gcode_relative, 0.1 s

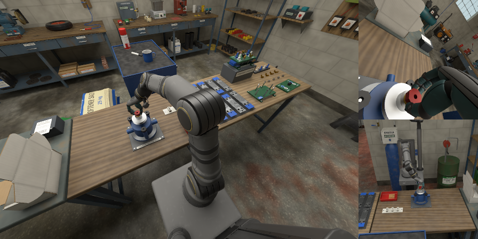R 493 135 185, -1 -1 -100, 54 84 -1, 23, tips 12 19 104, 20 55 105, 5 56 105. Base. Camera 7 125 659, 56 -28 -78, -45 -89 0

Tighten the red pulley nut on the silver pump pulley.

G91 G1 X-0.2 Y-0.4 Z-0.2 A0.0 B-0.1 C-8.5 S8.3
M100 (thumb) 0.4 2.3 -0.9
M100 (index) -0.1 -0.7 -0.9
M100 (middle) 0.3 -1.2 -0.1
